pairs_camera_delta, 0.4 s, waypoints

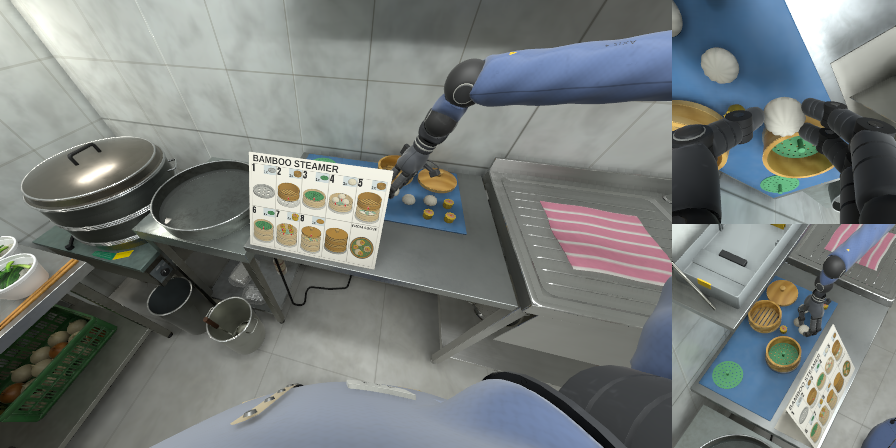R 205 -126 784, -23 52 82, -75 45 -49, 39, tips 0 -33 177, 15 28 178, -15 28 178. Base. Camera 619, 0 -66 -75

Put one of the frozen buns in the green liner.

position x=-71 y=-36 z=+14 rotation rx=+3.8 ry=-19.4 rz=-16.3 grip=-15 thumb thumb_x=+0 thumb_y=+11 thumb_z=-3 index index_x=+0 index_y=-9 index_z=-2 middle middle_x=+0 middle_y=-8 middle_z=-2 | base forward=+0 left=+0 turn_left=+0.0
